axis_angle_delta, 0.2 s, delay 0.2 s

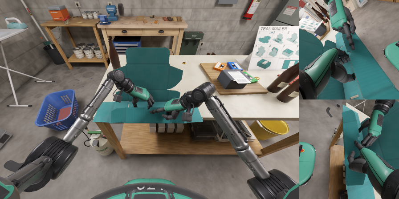R 381 -106 928, -9 -14 -99, 52 84 -17, 0, tips 32 81 83, 35 149 89, 6 40 64, -10 38 59, -21 37 55. L 466 37 918, 1 0 -100, -3 100 0, 50, tips 15 -15 125, 21 -79 126, 4 -79 126, -13 -80 122, -27 -82 109. Base. Head 0 45. Camera 98 0 1385, 67 0 -74, 0 -100 0

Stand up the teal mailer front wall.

right position: -3.0 -1.5 1.0; rotation: 0.82 -0.45 0.35 8.1; index: -1.7 -0.8 1.0; middle: 0.0 0.0 0.0; ring: 0.0 0.0 0.0; little: 0.1 0.0 0.0
left position: 0.1 0.1 -0.7; rotation: 0.84 0.54 -0.01 0.7; gripper: 5.1; thumb: 0.0 0.0 0.0; index: 0.0 -0.3 0.0; middle: 0.0 0.0 0.0; ring: 0.0 0.1 0.0; little: 0.0 0.0 0.0
base: 0.0 0.0 0.0
